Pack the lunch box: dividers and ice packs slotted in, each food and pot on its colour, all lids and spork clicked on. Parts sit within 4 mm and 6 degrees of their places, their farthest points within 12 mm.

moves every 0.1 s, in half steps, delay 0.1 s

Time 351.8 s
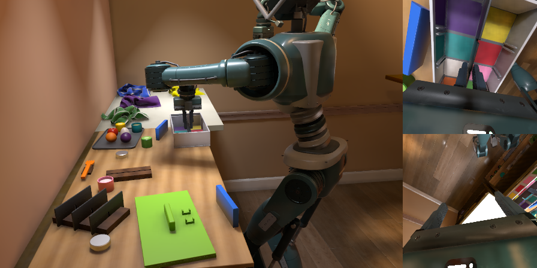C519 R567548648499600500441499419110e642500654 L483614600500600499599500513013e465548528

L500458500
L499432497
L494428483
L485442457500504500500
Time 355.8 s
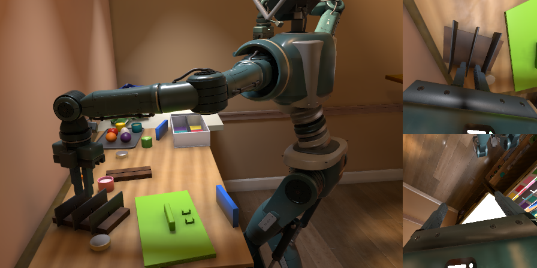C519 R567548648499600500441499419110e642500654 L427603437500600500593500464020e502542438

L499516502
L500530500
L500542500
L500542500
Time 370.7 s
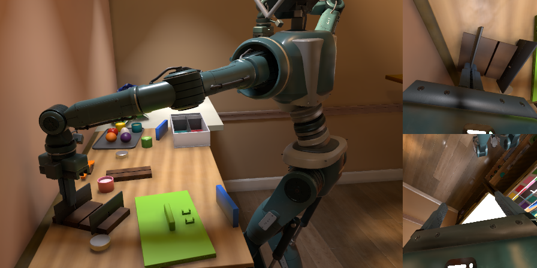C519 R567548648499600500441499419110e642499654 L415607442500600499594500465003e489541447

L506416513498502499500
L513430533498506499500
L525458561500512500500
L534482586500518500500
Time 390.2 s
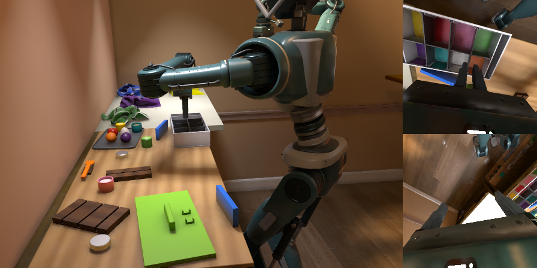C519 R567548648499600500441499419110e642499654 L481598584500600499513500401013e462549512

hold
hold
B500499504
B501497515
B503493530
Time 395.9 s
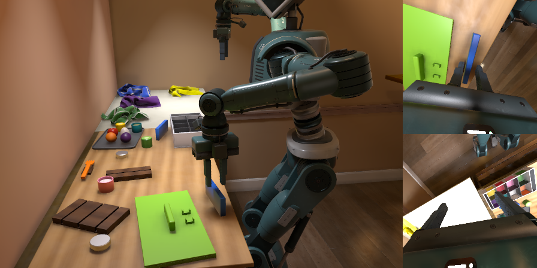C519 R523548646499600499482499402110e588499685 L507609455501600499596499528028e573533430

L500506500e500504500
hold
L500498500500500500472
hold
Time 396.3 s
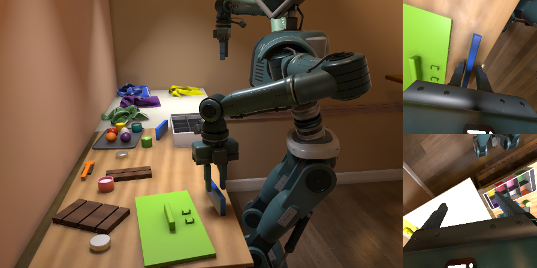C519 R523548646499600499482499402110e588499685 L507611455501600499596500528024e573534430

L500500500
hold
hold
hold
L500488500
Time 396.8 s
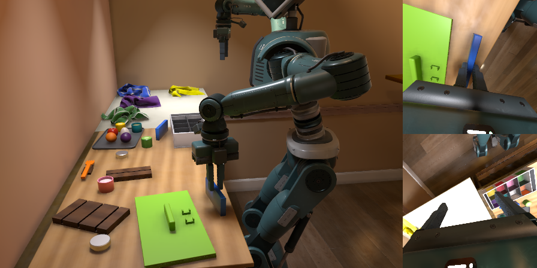C519 R523548646499600499482499402110e588499685 L507611455501600499596500528014e573534430

L500472500
L500444500
L500422500
L499416509500496500500
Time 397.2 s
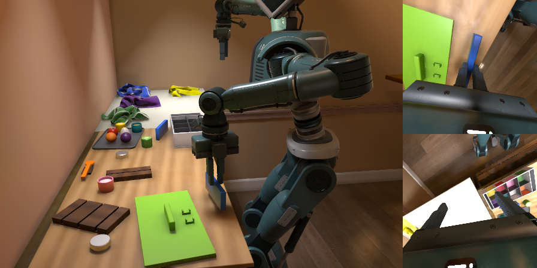C519 R523548646499600499482499402110e588499685 L506600455501600499596500529014e576533431

L498424524500490500500e494508499
L491448552500480500500e470516492
L485476579500472500500
L483494594500466500500
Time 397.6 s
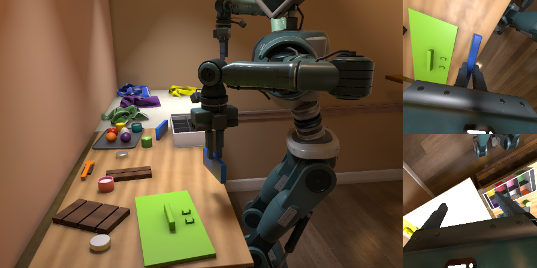C519 R523548646499600499482499402110e588499685 L505588463500600499592500539014e570535430

L483500603500464500500
L482500605500462500500
L482500605502460501500
L482500605502460501500
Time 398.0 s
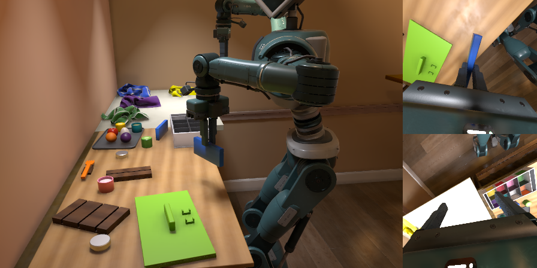C519 R523548646499600499482499402110e588499685 L501588485500600499579500561014e548538430

L483500603503462499500
L480500604502462501500
L480500604500460500500
L482498605500460500500e381516570
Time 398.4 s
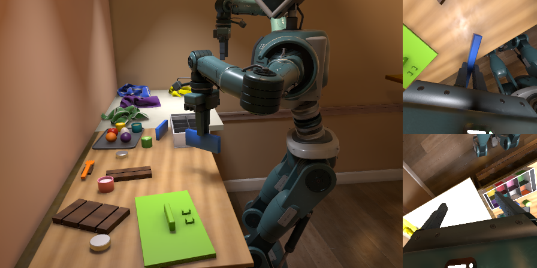C519 R523548646499600499482499402110e588499685 L497588510500600499556500583014e520544440

L482498605502460501500
L482498605502462501500
L482500605501462498500
L482500605500462500500
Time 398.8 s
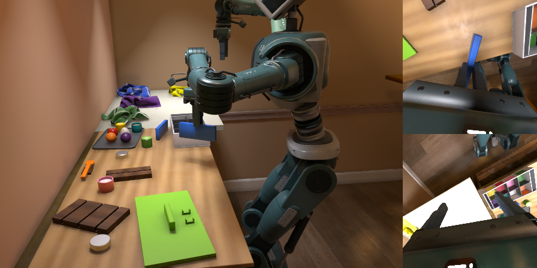C519 R523548646499600499482499402110e588499684 L494588530501600499534500594014e499546459

L482500605502460501500
L482500605502462501500
L481500602502462501500
L482506596502464501500
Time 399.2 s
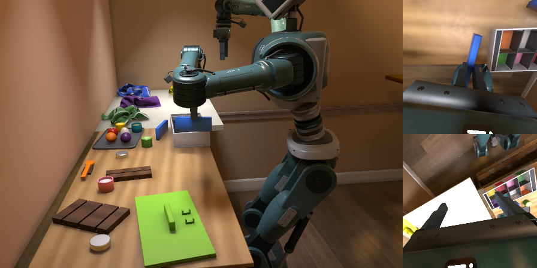C519 R523548646499600499482499402110e588499684 L489589555501600499502501600014e487547482

L485514583502470501500
L490522554500480500500
L495524525
L499516506
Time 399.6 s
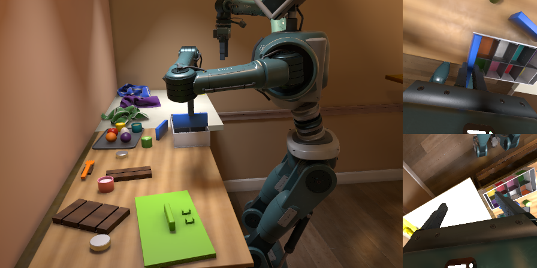C519 R523548647499600499482499402110e588499684 L487593567501600499487501599014e485549494

L500504500502500501500
hold
hold
L504502500502500501500
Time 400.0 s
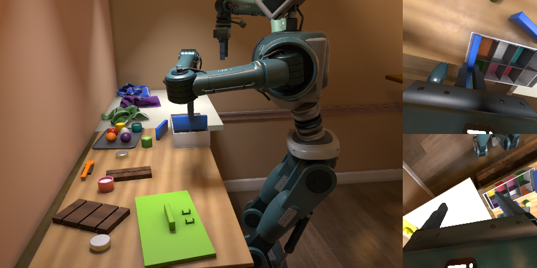C519 R523548646499600499482499402110e588499684 L487593568500600500487500599014e485549493

L506506501505500503500
L506510501505500503500
L504514500505500503500
L503518499
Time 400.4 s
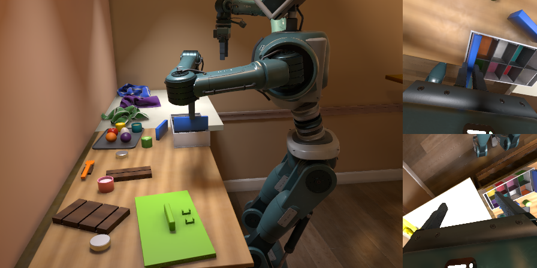C519 R523548646499600499482499402110e588499684 L488595568499600503487497599014e485551492

L500520500
L500520500
L500516500
L500508500
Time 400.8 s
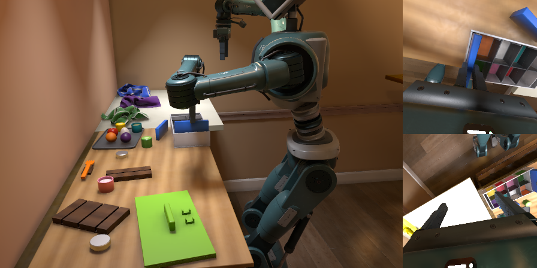C519 R523548646499600499482499402110e588499684 L488599568498600504487496599014e486553491

hold
hold
L502510501
L502522501
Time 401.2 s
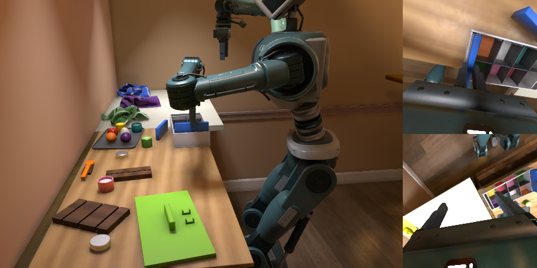C519 R523548646499600499482499402110e588499684 L488601568498600504487496599014e486553491

L500530500
L500530500
L502524501
L502516501
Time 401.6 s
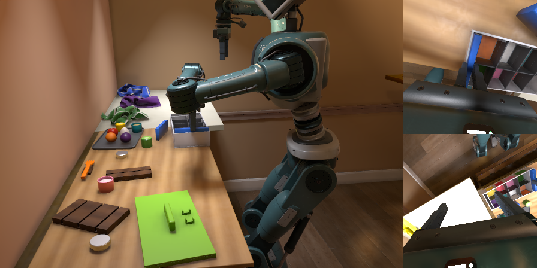C519 R523548646499600499482499402110e588499684 L488607567498600504487496599014e486556491

L502508501
hold
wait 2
L502502501501500498510
L502502501501500498504
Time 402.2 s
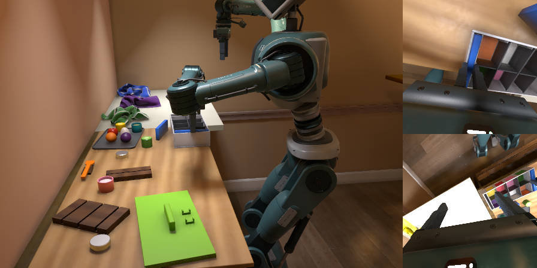C519 R523548646499600499482499402110e588499684 L488607567498600504487496599014e486557491

L502498501
L500490500
L500474500
L500458500
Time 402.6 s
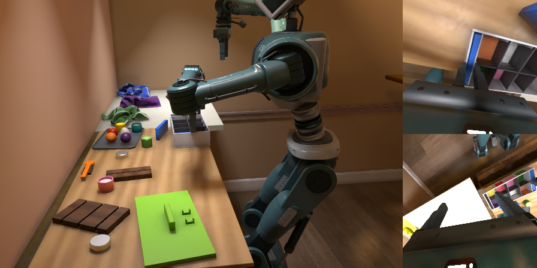C519 R523548646499600499482499402110e588499684 L488605568498600504487496599018e486556491

L500456500
L500466500
L500480500
hold
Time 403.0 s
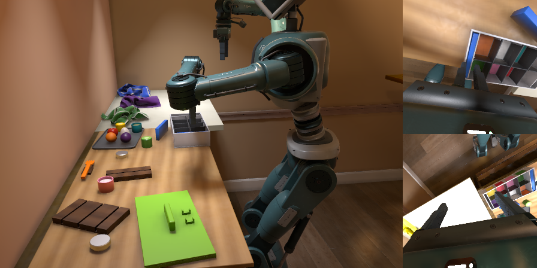C519 R523548646499600499482499402110e588499684 L488598568498600504486496599018e485552491

hold
hold
B500500497
B501498488
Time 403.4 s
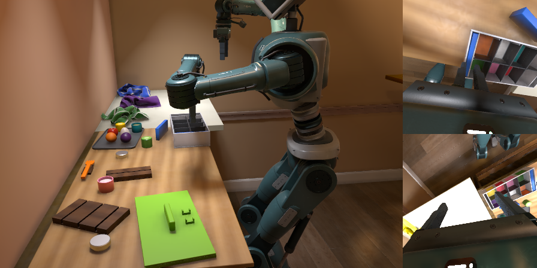C519 R524548647499600499482499402110e588499684 L488598568499600504487496599018e485552491

B503496475
B504495461
B505493450
B505491440
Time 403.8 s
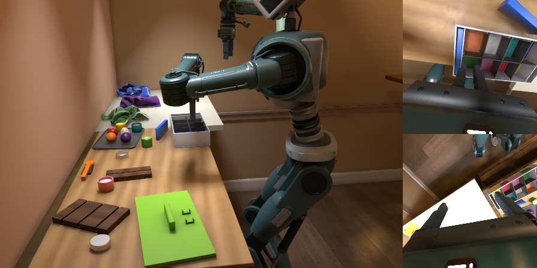C519 R532548655499600499472499404110e600499685 L489598580499600504497496600018e478552504

B506490432
B506490427
B507489424
B507489423
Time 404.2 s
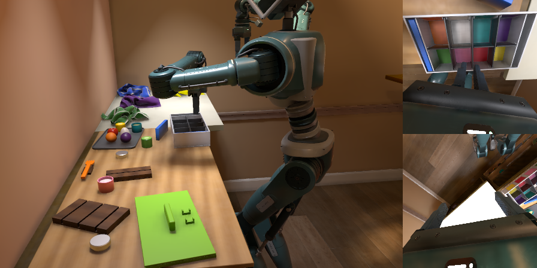C519 R551548668499600499452499412110e625500684 L493598604500600504518496598018e466552533

B507489425
B506490430
B505491437
B505492446
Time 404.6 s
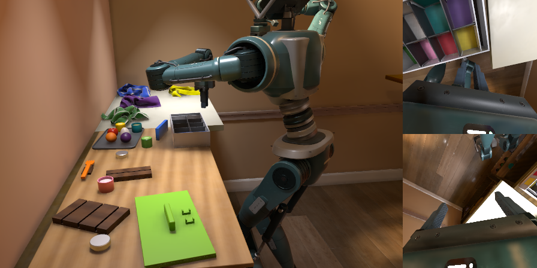C519 R573548678499600500435499424110e648500677 L503598627501600504538496592018e462552563

B504494456
B503496468
B502498482
hold
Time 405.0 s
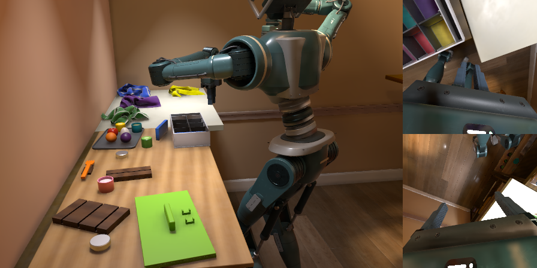C519 R584548680499600500428499431110e658500673 L509597637501600504548496588018e461552577

hold
hold
hold
hold
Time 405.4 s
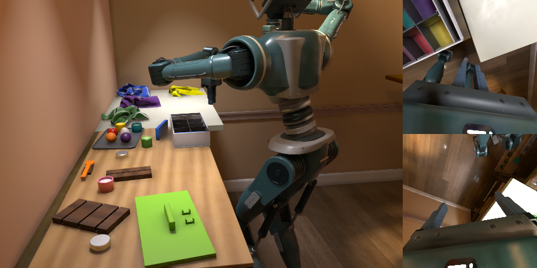C519 R583548680499600500428499431110e658499673 L509597637501600504547496588018e461552577

L493500496500504500511
L485500489500510500500
L471500481499520502500
L459500472499528502500
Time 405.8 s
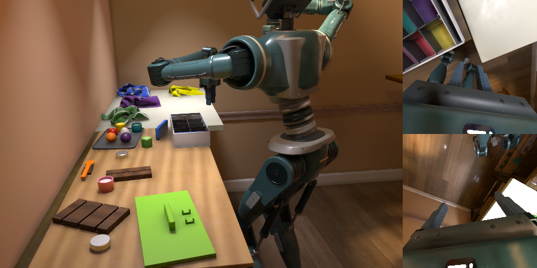C519 R583548680499600500428499431110e658499673 L504598634501600504557496582029e460552574

L448500466499534502500
L445500464499536502500
L443500463499538502500
L443500463499538502500
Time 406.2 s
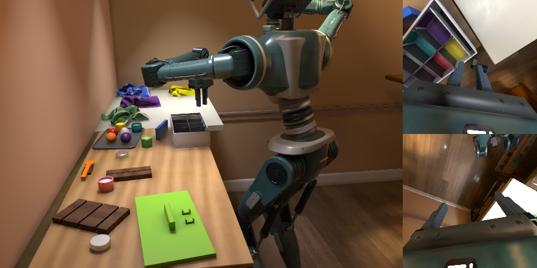C519 R583548680499600500428499431110e658499673 L494598628501600503574497567029e456551562

L443500463499540502500
L445500464499540502500
L445500464498538503500
L443500463498538503500
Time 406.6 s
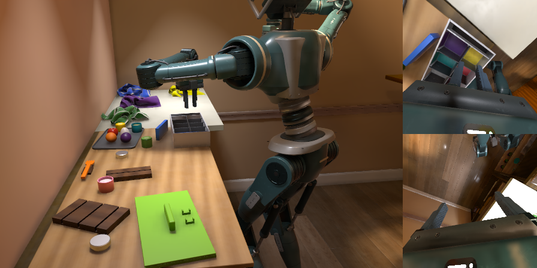C519 R583548680499600500428499431110e658499673 L480598619500600502592499540029e454550549

L443500463497538501500
L443500463497538501500
L443500463499540502500
L443500463499540502500
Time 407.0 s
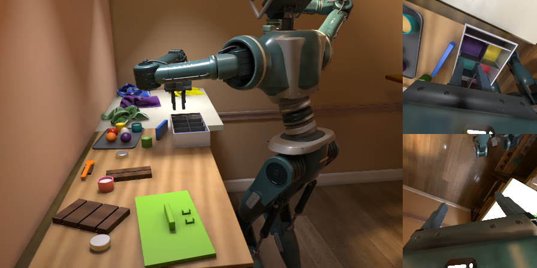C519 R583548680499600500428499431110e658499673 L468597611500600501599500512029e454549538

L443500463497538501500
L445502464497538501500
L453512469500534500500
L462522474500526500500
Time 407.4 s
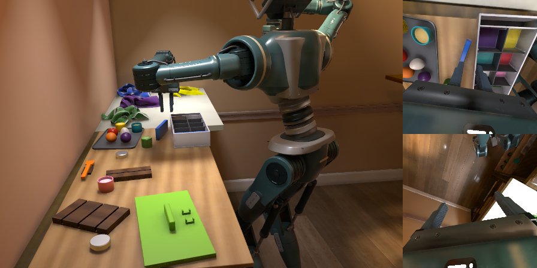C519 R583548680499600500428499431110e658499673 L457599603501600500599499487029e455548529

L477528484499516502500
L490528494499508502500
L498518499
hold
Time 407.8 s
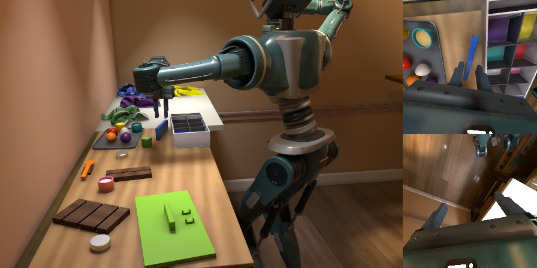C519 R583548680499600500428499431110e658499673 L455604602500600499598500481029e456549527

hold
L500506500
L498514499
L498526499
L500532500
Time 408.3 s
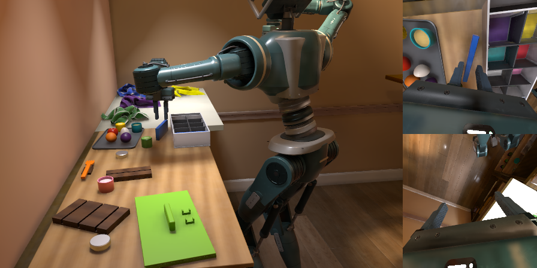C519 R583548680499600500428499431110e658499673 L455607602500600499598500481029e456550527

L502528501e500502500
L500518500
L500508500
L500504500
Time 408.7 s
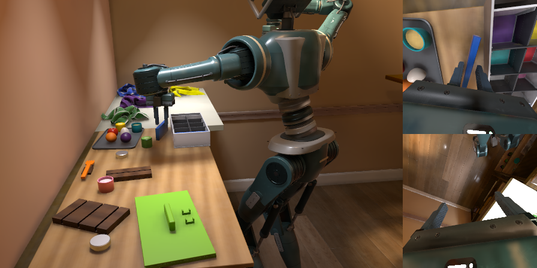C519 R583548680499600500428499431110e658499673 L455611602500600499598500481029e456551527

hold
L500500500500500500471
hold
hold
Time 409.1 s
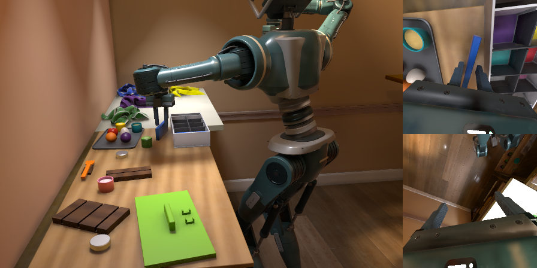C519 R583548680499600500428499431110e658499673 L455611602500600499598500481022e456551527

hold
hold
hold
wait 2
L500486500
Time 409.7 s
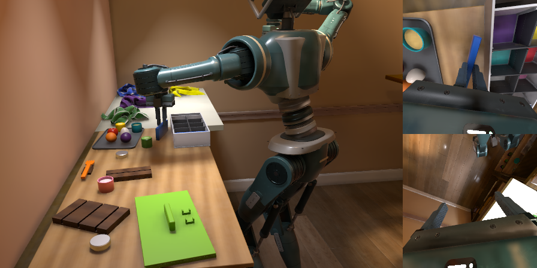C519 R583548680499600500428499431110e658499673 L455611602500600499598500481014e456551527

L500470500
L500442500
L500422500
L501416503500502500500
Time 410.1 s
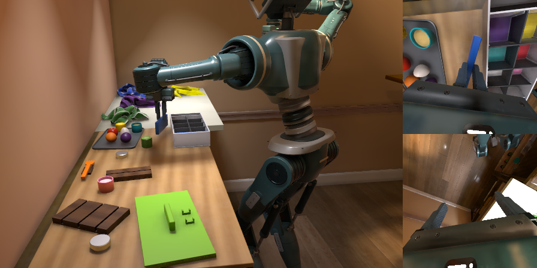C519 R583548680499600500428499431110e658499673 L455600602500600500598500481014e456548527

L504426505500508500500
L511450513500516500500
L516474521498524499500
L521490528498532499500
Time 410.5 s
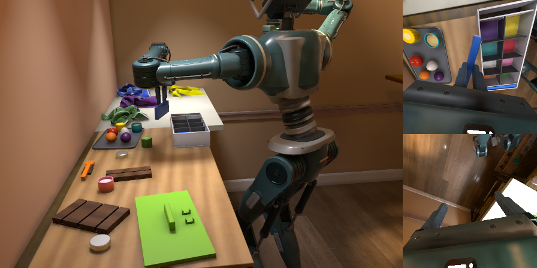C519 R583548680499600500428499431110e658499673 L457589604500600499596500471014e455545531

L524498530500536500500
L526500531502538501500
L525500533500538500500
L525500533500538500500e496498535
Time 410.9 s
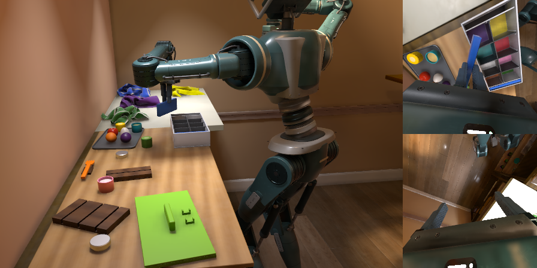C519 R583548680499600500428499431110e658499673 L462588611500600499584500446014e454545538

L525500533500538500500e497494537
L525500533500538500500
L526500531500538500500
L526498531500538500500
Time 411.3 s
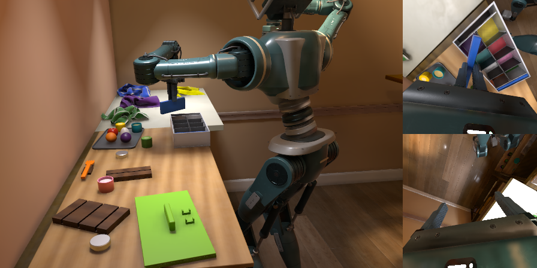C519 R583548680499600500428499431110e658500673 L468589618500600499565500424014e454545546

L525498533500538500500
L525500533500538500500
L525500533501538498500
L525500533501538498500
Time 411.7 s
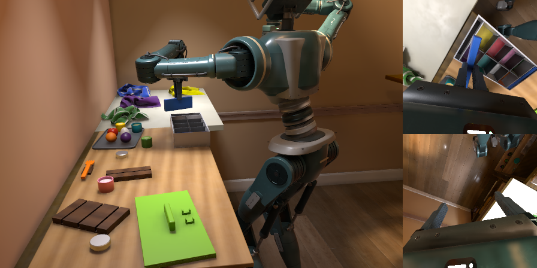C519 R583548680499600500428499431110e658500673 L473589625500600499541499409014e454545554

L524500530500538500500
L522506526502534501500
L518514522502526501500
L513522514500516500500
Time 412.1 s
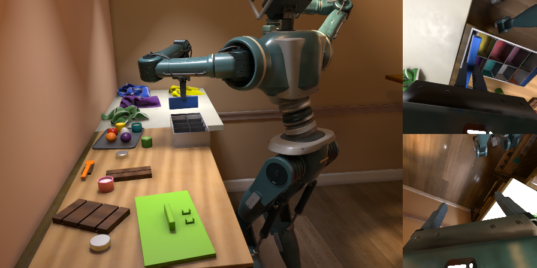C519 R583548680499600500428499431110e658500673 L478590631500600500518500402014e455546560

L507524508500508500500
L502516504500504500500
L500506500
hold
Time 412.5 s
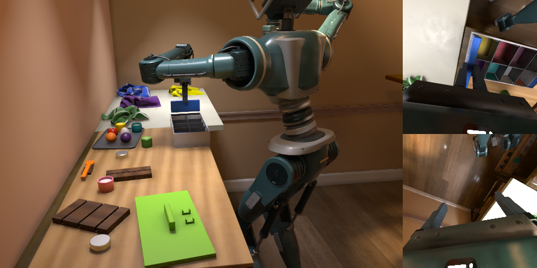C519 R583548680499600500428499431110e658500673 L479594632500600500514500401014e455547561

hold
L500506500
L500514500498500499500
L500520500
L500522500
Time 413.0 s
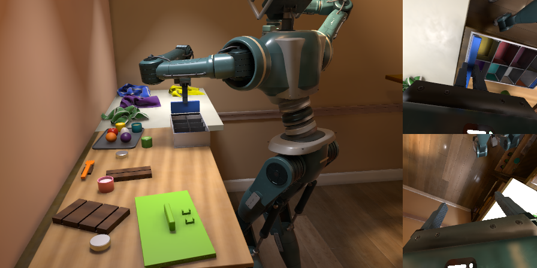C519 R583548680499600500428499431110e658500673 L478596632500600499514499401014e455548561

L500522500
L500518500
hold
hold
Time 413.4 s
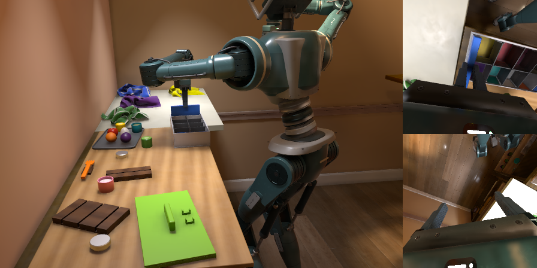C519 R583548680499600500428499431110e658500673 L479600632500600499514499401014e456550561

hold
L500510500
L500522500
L500530500
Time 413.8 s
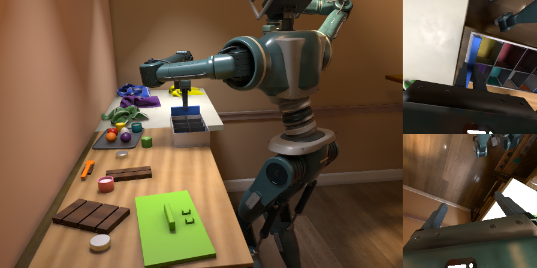C519 R583548680499600500428499431110e658500673 L479603632500600499514499401014e456551561

L500530500
L500524500
L500516500
hold
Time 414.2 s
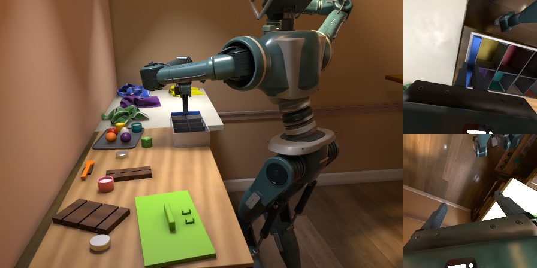C519 R583548680499600500428499431110e658500673 L478608632500600499514499401014e456553561

hold
L500500500
hold
L500500500500500500510
L500500500500500500504
L500498500
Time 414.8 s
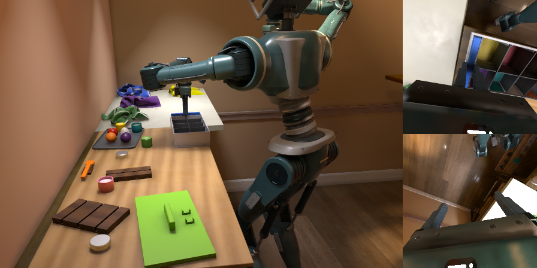C519 R583548680499600500428499431110e658500673 L479608632500600499514499401018e456554561

L500488500
L498474499
L484458496500496500500
L466450492500492500538
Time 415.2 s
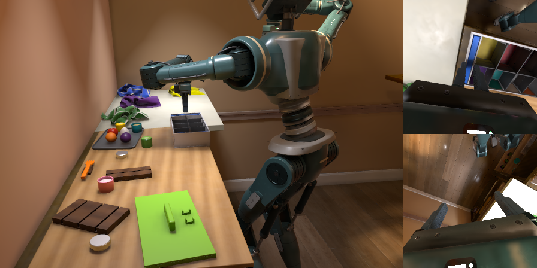C519 R583548680499600500428499431110e658500673 L477602631500600499515499401018e456551560

L435464488500484500500
L409484482500478500500
L395496479500476500500
L392500480500476500500
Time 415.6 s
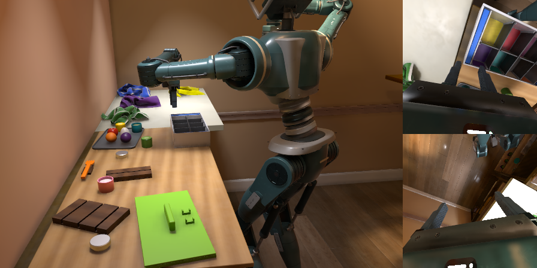C519 R583548680499600500428499431110e658500673 L460597628500600499528499404050e454549554

L392500480499476502500
L392500480499474502500e499488486
L393500478502474501500
L393502478502476501500
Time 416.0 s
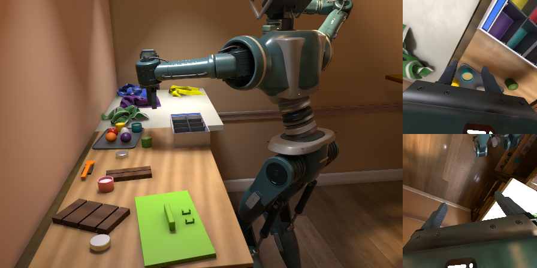C519 R583548680499600500428499431110e658499673 L437597623500600499546499411056e454547551

L392502480500476500500
L394502481500476500500
L402510483499478502500
L417522485501480503500
